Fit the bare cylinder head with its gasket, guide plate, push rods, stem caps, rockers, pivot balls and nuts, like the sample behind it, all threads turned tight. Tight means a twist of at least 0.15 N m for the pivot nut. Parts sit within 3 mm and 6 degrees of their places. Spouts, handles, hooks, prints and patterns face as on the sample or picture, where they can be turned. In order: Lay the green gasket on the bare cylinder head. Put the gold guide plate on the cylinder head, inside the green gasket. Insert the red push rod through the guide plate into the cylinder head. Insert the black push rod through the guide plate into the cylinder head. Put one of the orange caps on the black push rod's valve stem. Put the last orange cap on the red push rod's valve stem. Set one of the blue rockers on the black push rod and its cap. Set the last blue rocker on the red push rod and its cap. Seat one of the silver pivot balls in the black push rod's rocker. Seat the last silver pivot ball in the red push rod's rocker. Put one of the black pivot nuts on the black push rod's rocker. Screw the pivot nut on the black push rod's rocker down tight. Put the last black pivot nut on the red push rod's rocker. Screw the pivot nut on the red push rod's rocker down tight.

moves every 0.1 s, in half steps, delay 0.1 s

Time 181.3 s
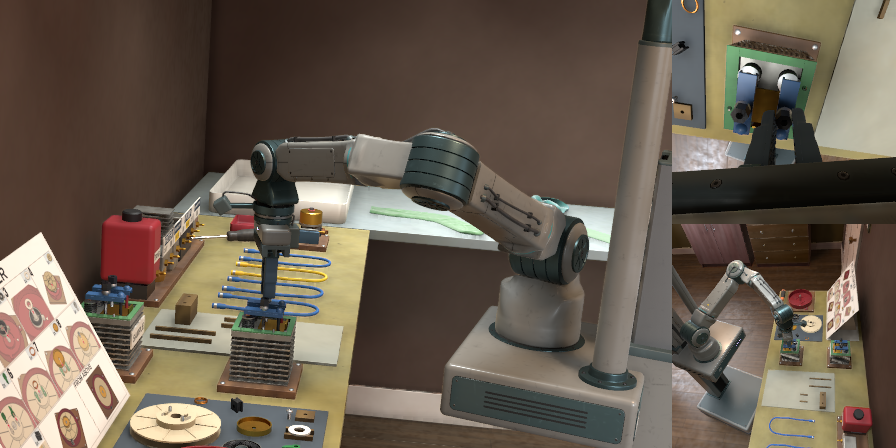C514 R478639679499600500479500598025e539568618

hold
hold
R500494500
R500486500
R500472500
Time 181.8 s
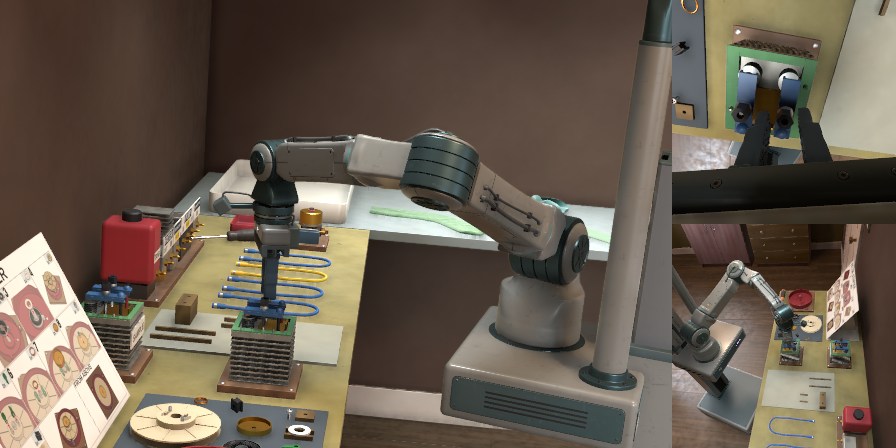C514 R478639679500600500480500598025e539568618

R500454500
R500436500498500501535e512476504
R500422500
R500422500500498500536
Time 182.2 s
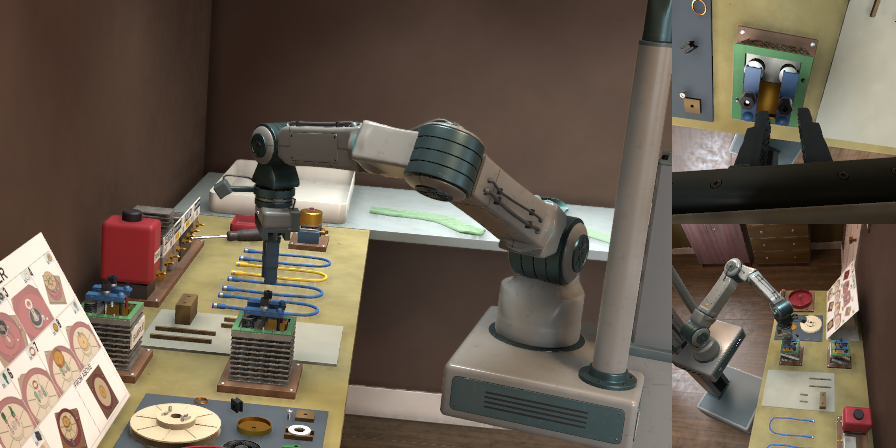C514 R478628679499600499480500598050e542563619

R500428500
R500442500
R500460500
R500480500
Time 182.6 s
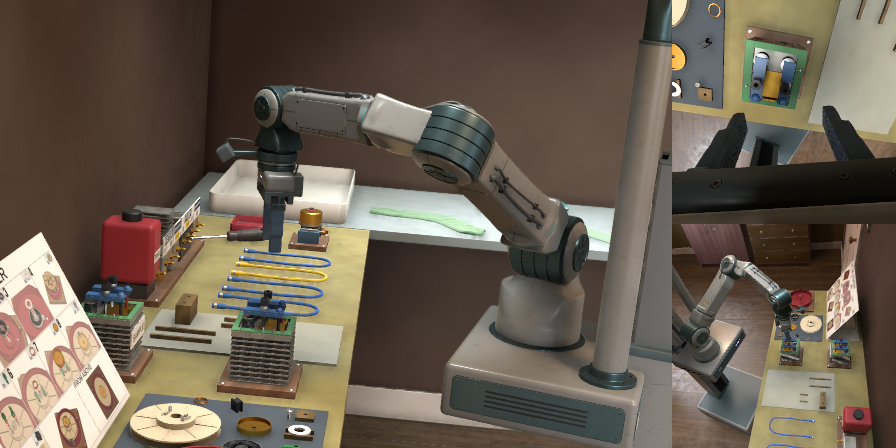C514 R478614679499600500479500598070e544558621

hold
R500498500
hold
hold
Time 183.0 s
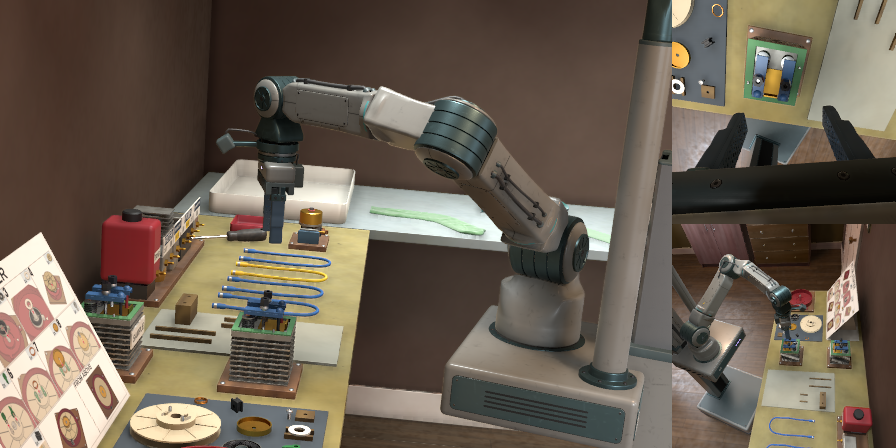C514 R478613679499600500479500598070e544557622

hold
hold
hold
hold
